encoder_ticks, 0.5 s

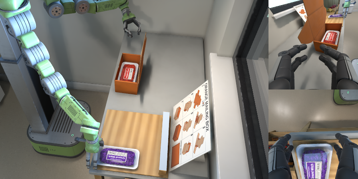R joints 42 28 14 48 36 -111 -96, 474 -547 808, 0 0 -100, 0 100 0, 124, tips 19 -70 147, 18 70 146, -18 70 146, -18 -70 147. L joints 38 -1 69 16 102 -115 16, 566 286 965, 46 -78 -42, -89 -41 -21, 34, tips 19 25 146, 18 -25 147, -18 -25 147, -18 25 146. Torso joints 753. Base. Camera 751 -1210 2104, -8 66 -75, 99 13 1
2523,2371,2208,2599,2460,785,959,124,19,-70,147,18,70,146,-18,70,146,-18,-70,147,2477,2034,2838,2226,3212,742,2226,34,19,25,146,18,-25,147,-18,-25,147,-18,25,146,753,0,0,2048

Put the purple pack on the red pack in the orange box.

2488,2503,2130,2479,2409,887,943,125,19,-71,147,18,70,147,-18,70,146,-18,-70,147,2478,2032,2840,2227,3214,741,2226,34,19,25,146,18,-25,146,-18,-25,147,-18,25,146,753,0,0,2048
